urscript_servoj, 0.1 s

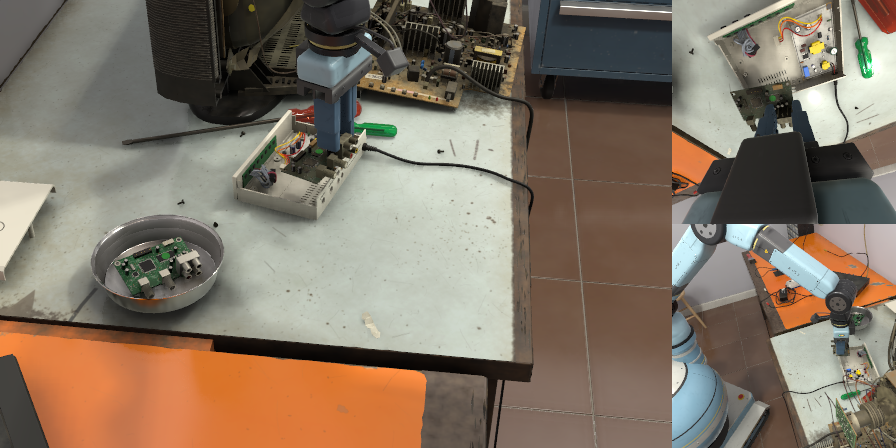R joints 67 49 -16 79 14 55 -18, 335 -757 852, 0 0 -100, -93 -36 0, 24. Camera 985 89 1547, -48 -62 -62, -79 61 0
servoj([1.1777, 0.8486, -0.2786, 1.3744, 0.2519, 0.9578, -0.3150])
rq_move(190)

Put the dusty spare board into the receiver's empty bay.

servoj([1.2148, 0.9170, -0.2396, 1.2490, 0.2289, 0.9974, -0.4263])
rq_move(255)
